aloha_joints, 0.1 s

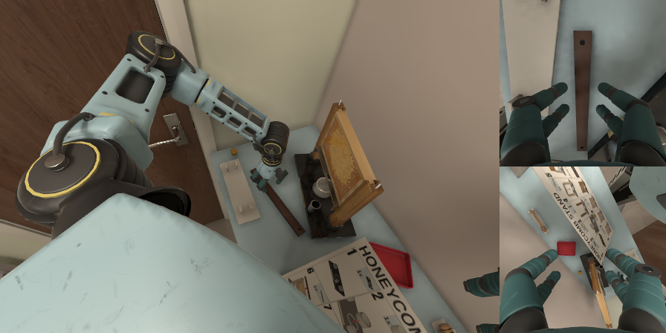R joints 110 56 -64 134 130 -110 -27, 262 -170 1290, 0 0 -100, -44 90 0, 68, tips 18 -42 131, 19 42 131, -19 42 131, -19 -43 131. L joints 90 50 -124 110 -104 58 47, 402 212 915, 0 0 -100, 95 -30 0, 42, tips 19 29 131, 19 -29 131, -19 -28 131, -19 29 131. Torso joints 831. Base. Camera 107 46 1518, 42 36 -84, 65 -76 0
[1.566, 0.871, -2.164, 1.926, -1.808, 1.015, 0.815, 0.37, 0.019, 0.029, 0.131, 0.019, -0.029, 0.131, -0.019, -0.028, 0.131, -0.019, 0.029, 0.131, 1.926, 0.977, -1.125, 2.346, 2.268, -1.917, -0.480, 0.61, 0.018, -0.042, 0.131, 0.019, 0.042, 0.131, -0.019, 0.042, 0.131, -0.019, -0.043, 0.131, 0.831, 0.000, 0.000, 0.000]

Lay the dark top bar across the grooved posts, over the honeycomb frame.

[1.559, 0.862, -2.164, 1.925, -1.814, 1.011, 0.827, 0.38, 0.019, 0.029, 0.131, 0.019, -0.029, 0.131, -0.019, -0.029, 0.131, -0.019, 0.028, 0.130, 1.925, 0.977, -1.125, 2.346, 2.268, -1.917, -0.480, 0.62, 0.019, -0.042, 0.131, 0.019, 0.042, 0.131, -0.019, 0.043, 0.131, -0.019, -0.042, 0.131, 0.831, 0.000, 0.000, 0.000]
